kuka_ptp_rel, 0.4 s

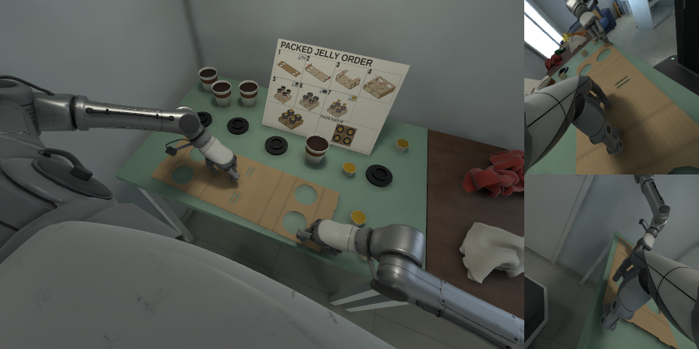R joints 31 47 -77 130 46 -36 -10, 342 -3 17, -1 25 -97, -5 97 25, 32, tips 14 17 122, 17 83 124, 7 47 80, -11 43 71. L joints 20 77 -52 117 99 -44 -62, 421 346 7, 0 0 -100, -6 100 0, 29, tips 14 -19 123, 17 -81 123, 7 -47 81, -11 -43 71. Torso joints 782. Base. Head 28 57. Camera 113 33 667, 48 26 -84, 47 -88 0

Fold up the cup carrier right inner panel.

R: PTP_REL {A1 -0.10, A2 0.63, A3 -0.55, A4 -0.46, A5 -0.85, A6 -1.46, A7 0.01}
R: GRIP(28.8)
R: SET_thumb({thumb_x 0.1, thumb_y 0.9, thumb_z -1.3})
L: PTP_REL {A1 -0.01, A2 -0.02, A3 0.00, A4 -0.04, A5 0.03, A6 -0.01, A7 -0.06}
L: GRIP(30.3)
L: SET_index({index_x -1.0, index_y -2.4, index_z -0.1})
